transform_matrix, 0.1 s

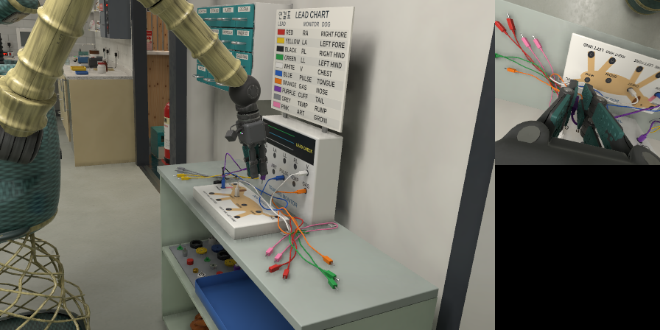R 679 -437 945, 20 -4 -98, 7 100 -3, 11. Base. Camera 55 -1498 1328, 47 84 -29, 88 -48 4
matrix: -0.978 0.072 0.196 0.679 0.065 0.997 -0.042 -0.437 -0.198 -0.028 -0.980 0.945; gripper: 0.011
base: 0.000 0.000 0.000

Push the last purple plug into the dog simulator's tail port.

matrix: -0.950 0.060 0.307 0.706 0.054 0.998 -0.029 -0.462 -0.308 -0.011 -0.951 0.912; gripper: 0.000
